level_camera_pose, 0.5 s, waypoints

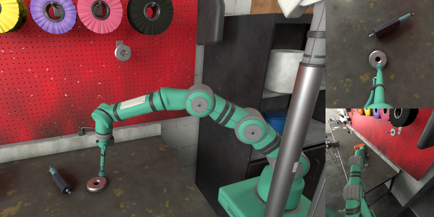R -286 645 781, -16 99 3, -42 -10 90, 40. Camera 703, 0 38 93, 100 0 0
R428661445484599503458490590040

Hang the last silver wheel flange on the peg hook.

R428666445499600500457500590040
